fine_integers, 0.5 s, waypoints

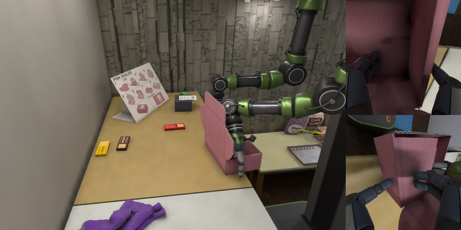R 459 -185 73, -1 65 -76, -12 75 65, 39, tips 0 -29 129, 12 25 128, -12 28 130. L 468 19 24, 1 8 -100, 1 100 8, 99, tips 0 59 145, 12 -57 146, -12 -57 147. Base. Camera 809 766 643, -11 -90 -43, -99 14 -4
45934,-18452,7283,-1774,29146,10834,3851,0,-2903,12907,1151,2539,12845,-1151,2775,13039,46849,1857,2372,136,31337,1264,9874,0,5893,14524,1152,-5671,14650,-1152,-5712,14668,0,0,0

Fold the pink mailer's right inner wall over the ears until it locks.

46036,-18058,6155,-1747,30022,7525,4178,0,-2924,12914,1151,3063,13221,-1151,2790,13071,46768,2000,1706,86,31378,1690,10063,0,5951,14542,1151,-5660,14747,-1152,-6012,14704,-14,-4,1
